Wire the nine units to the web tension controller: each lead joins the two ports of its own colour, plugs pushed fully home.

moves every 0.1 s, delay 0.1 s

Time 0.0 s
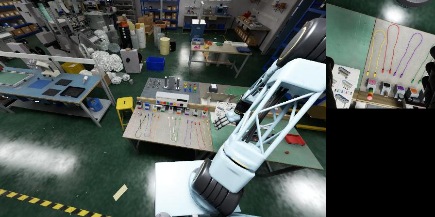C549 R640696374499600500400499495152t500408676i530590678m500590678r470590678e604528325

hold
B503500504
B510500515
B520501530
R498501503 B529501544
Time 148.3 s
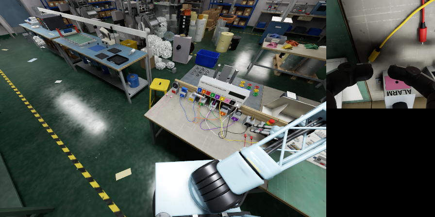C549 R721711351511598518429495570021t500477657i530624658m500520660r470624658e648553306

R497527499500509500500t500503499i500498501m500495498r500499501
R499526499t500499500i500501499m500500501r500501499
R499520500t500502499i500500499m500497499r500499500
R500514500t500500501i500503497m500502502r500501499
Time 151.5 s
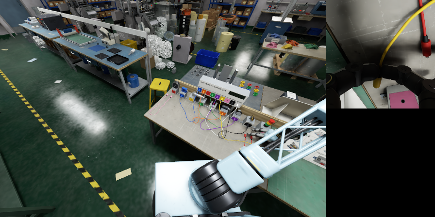C549 R716715348513598518437494578000t500486658i530607670m500508661r470604672e645550306

R478453491500497500500m500493496r500498501e469461487
R473454494500497501500t500505498m500492496r500497502e466462489
R467459502501497501500t500505497i500496502m500491495r500497502e465466492
R461468512501497501500t500506497i500496502r500497501e466472497
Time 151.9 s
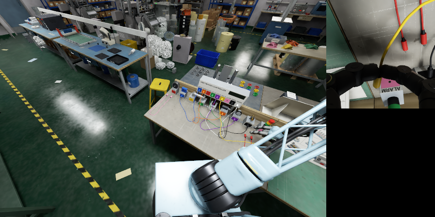C549 R707698345513597519434494575000t500486658i530603672m500508660r470602673e635538301

R456480520500497501500i500496502m500490494r500497501
R455490527500497501500i500496502r500497501
R455497530500497501500t500505497i500496502m500491495r500497502
R456500531501497501500i500496502m500492496r500497502
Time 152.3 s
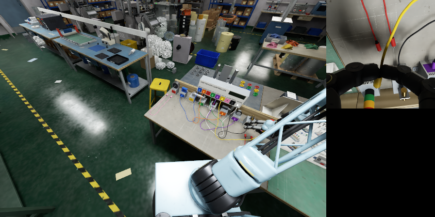C549 R690688352512597520431493572000t500486658i530599674m500508660r470598674e622528302

R455500531501497501500t500503498i500498501m500495497r500498501
R456500531501497501500i500502499r500502499
R455500531501497501500i500504498r500504498
R455500531501497501500i500505497r500505497
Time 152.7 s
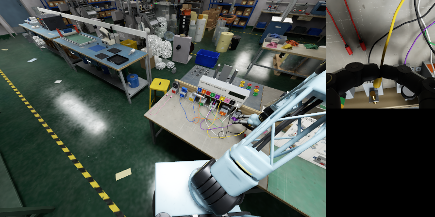C549 R671688365510597522428492569000t500486658i530596676m500508661r470596676e613525308

R455500531
R456500532500497500500i500503498r500503498
R456500532501497500500
R456500531501497500500e474498519
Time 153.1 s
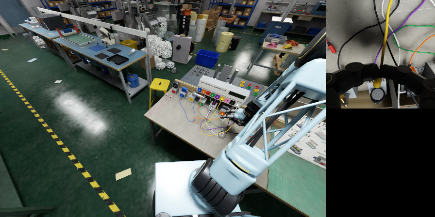C549 R651688378509597522426491566000t500486658i530601673m500508661r470601673e604523316

R456500530501497501500e472499520
R455500531501497501500e473500518
R455500531501497500500e474500517
R456499531501497500500r500501500e474501517
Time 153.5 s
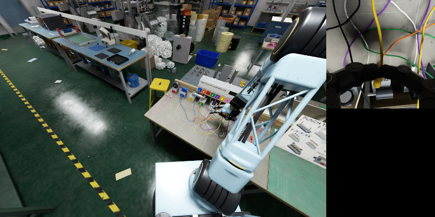C549 R633688391507597524423490563000t500486658i530602672m500508661r470601673e593523324

R455500531501497500500e473502517
R455500531e472503516
R456500531501498500500e472504516
R456500531501497501500
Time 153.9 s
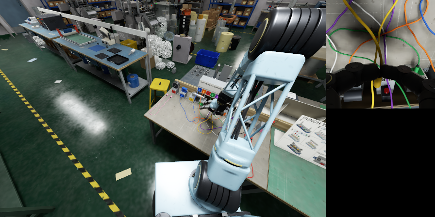C549 R613688405507597525421490560000t500486658i530602672m500508661r470603672e580524331

R455500531501497501500m500494497
R456499531501497500500
R455500531501497500500
R455500531501497500500m500495497
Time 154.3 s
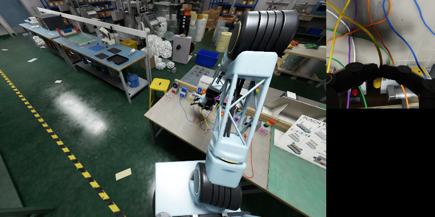C549 R595688418505596526418489557000t500486658i530602672m500508661r470603672e568526338

R456501531501497500500
R456501532501497500500
R461508532501497500500
R468519533
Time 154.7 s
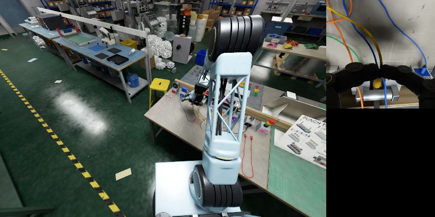C549 R574689433504596527416489553000t500486658i530602672m500508661r470603672e553532346

R481532531501498501500m500494497
R496542527r500499500e502534534
R509545523e509536534
R513543520501500500500i500501500r500501499e515535530
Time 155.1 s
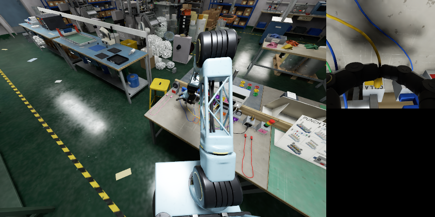C549 R567701444503596528415488551000t500486658i530602672m500508661r470602673e551542356

R515534518i500503499r500503498
R515521517i500504498r500505498
R511509512i500504497r500505498
R505503505i500504498r500504498
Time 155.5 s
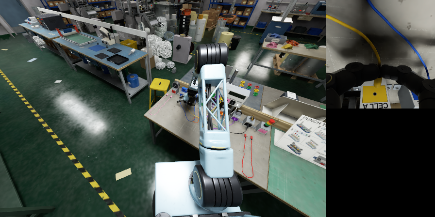C549 R572715452503596528415488551000t500486658i530605671m500508661r470604671e555554367

Ri500501499r500500499
Ri500498501r500498501
Ri500496502r500497502
R502500503499500500500
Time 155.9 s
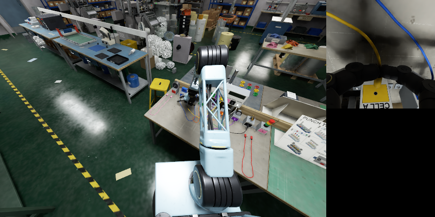C549 R573716454503596528415488551000t500486658i530607670m500508661r470606670e557556368

R505499507497500501500i500500501r500499501
R507499509497500502500i500501500r500501499
R507499509i500501499
R506500507i500501499
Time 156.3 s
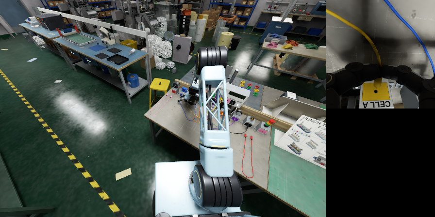C549 R575716456502597525415488551000t500486658i530606671m500508661r470605671e558557369

R503500506r500501499
R503500504
R503499504
R503499505
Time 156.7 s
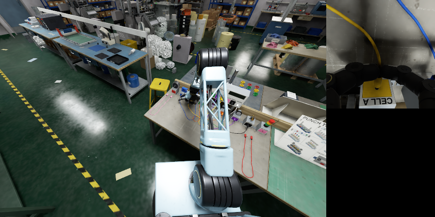C549 R577716459501597525415488551000t500486658i530607670m500508661r470606670e559559370

R503499505
R504499506t500504498i500499500m500493496r500500501
R505498507i500499501r500499501
R506498509t500505497i500499501m500492495
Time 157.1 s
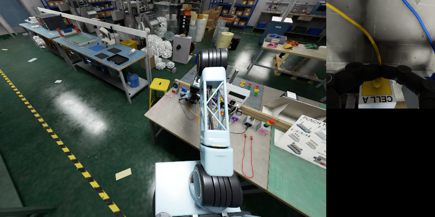C549 R578716460501597525415488551000t500486658i530606670m500508661r470607670e560560371

R507498509m500491495
R507499508t500507496m500491495
Rm500490495
R506498506t500508496i500499500m500489494
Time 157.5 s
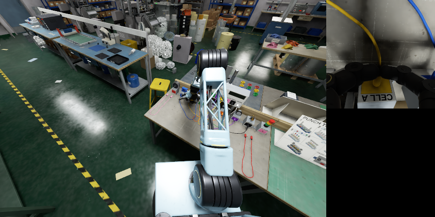C549 R579716462501597525415488551000t500485658i530606671m500508660r470605671e560561371

Rr500499501
R504498505t500509495i500498501m500488493r500498501
R503498504t500507496i500501499m500490494r500501500
R502498502t500502497i500509494m500497497r500509494
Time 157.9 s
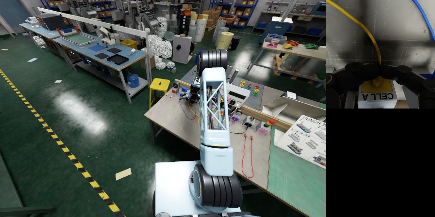C549 R579716462501597525415488551000t500486659i530604672m500508660r470604672e560561371

R501499501t500497499i500518488m500506499r500516489
R500499499t500495499i500518487m500509500r500516489
Rt500495500i500512491m500510501r500512490
Rt500495500m500506501
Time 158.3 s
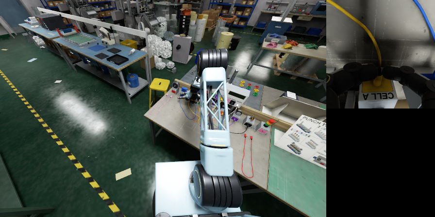C549 R578716462501597526415488551008t500483658i530622660m500514659r470621660e560560371

R499496497t500498500i500504496r500503497
R497489494i500502498r500503497
R494479488i500502498r500503497
R492471480i500503497r500503497
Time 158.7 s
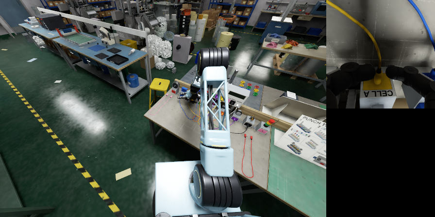C549 R578713460501597526415488551015t500480658i530622659m500518660r470620661e560558369

R492465473499500499500r500503497
R492462468r500503497
R497463465498499499500
R506467462r500507494e499466468
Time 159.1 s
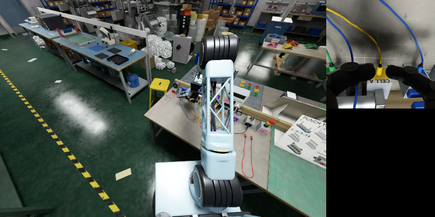C549 R575696446503597525415489551015t500480658i530622659m500518660r470617663e556540355

R518475462e508472471
R530485463499499500500r500508493e517479476
R538493464r500503497e525485481
R541498466e528489484
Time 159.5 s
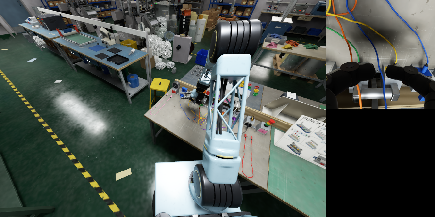C549 R584689433503597525414489550015t500480658i530622659m500518660r470625657e560532346

R542500468498500499500e529492485
R543500469e529493485
R543500468e529493484
R542500468499499500500e529494484
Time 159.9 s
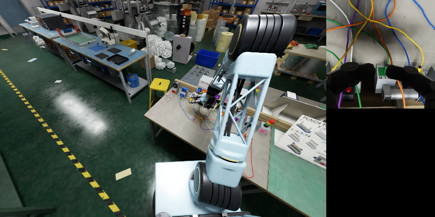C549 R604688417503597524414491550015t500480658i530622659m500518660r470625657e575527338

R542500468
R543500468499499499500
R542500468
R542499468
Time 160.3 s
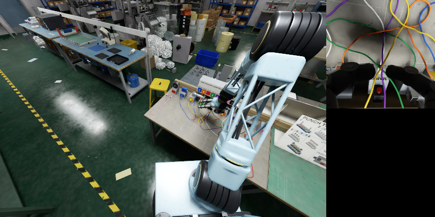C549 R622688404503597523413492548015t500480658i530622659m500518660r470625657e588525330

R542499469
R543500468499500499500
R542500468
R542500468
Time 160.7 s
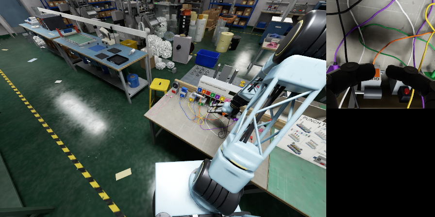C549 R637688392504597522413493548015t500480658i530622659m500518660r470625657e597524323

R542500468499499500500e522501482
R542500468499499499500
R541500469
R542500468
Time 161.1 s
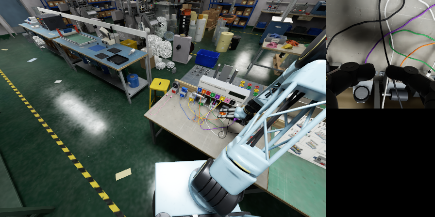C549 R655688378504598522412494547015t500480658i530622659m500518660r470625657e607525315

R543500468
R542500468499499499500
R540506470
R538517474
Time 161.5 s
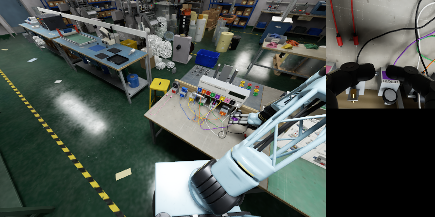C549 R673688365505598521412494546015t500480658i530622659m500518660r470625657e617526306

R532530481
R521540490
R510540498
R504531502e517520513
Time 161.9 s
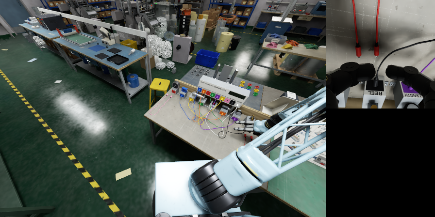C549 R685702358504598521412494546015t500480658i530622659m500518660r470625657e631535303

R501518502500500499500e508511510
R500507501e503505505
Re501501501
hold
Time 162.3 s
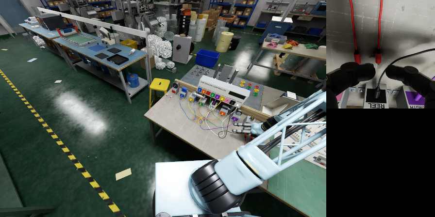C549 R686709359505598521412495546015t500480658i530622659m500518660r470625657e636541307

R499500500
R499504500
R500510500500501500500
R500518500500502500500
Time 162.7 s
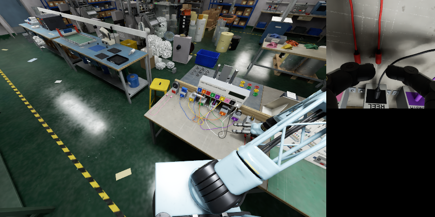C549 R686710359505598521412495547015t500480658i530622659m500518660r470625657e637541307

R500527499500504500500
R501529499
R500525500500502500500
R500518500
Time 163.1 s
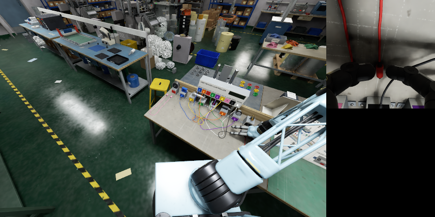C549 R686722358506598520414495550015t500480658i530622659m500518660r470625657e643550310

R500512500
R500508500
hold
R499502500i500504496
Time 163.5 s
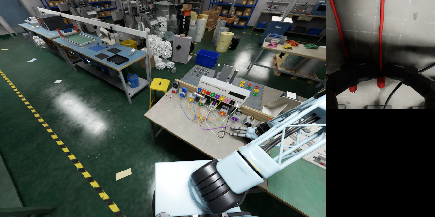C549 R686725359506598521414494551015t500480657i530623658m500518660r470625657e645553311

Rt500500501
Ri500504496
Rt500502501i500501499m500496500
Rt500504501m500495500
